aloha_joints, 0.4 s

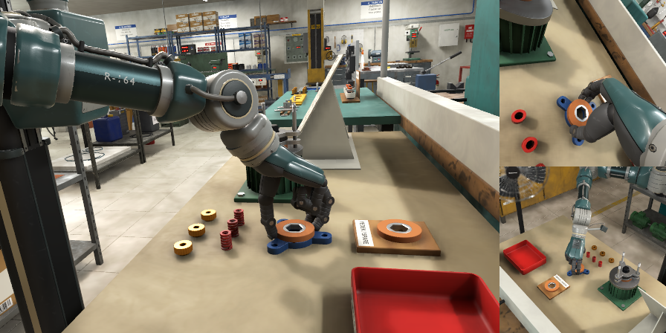R joints 93 76 -109 111 74 -39 17, 511 -269 22, -1 0 -100, 90 43 -1, 52, tips 15 13 124, 24 79 125, 6 81 125, -10 43 56, -22 42 51. Torso joints 610. Base. Camera 484 -772 264, -6 96 -28, 100 5 -7
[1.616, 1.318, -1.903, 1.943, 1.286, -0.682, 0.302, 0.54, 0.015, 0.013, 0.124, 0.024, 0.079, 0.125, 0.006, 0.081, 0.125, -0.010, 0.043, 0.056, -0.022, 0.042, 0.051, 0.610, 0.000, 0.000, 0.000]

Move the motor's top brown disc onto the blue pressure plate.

[1.608, 1.313, -1.905, 1.938, 1.275, -0.677, 0.318, 0.59, 0.015, 0.011, 0.124, 0.024, 0.081, 0.125, 0.006, 0.083, 0.125, -0.010, 0.043, 0.056, -0.022, 0.042, 0.051, 0.610, 0.000, 0.000, 0.000]
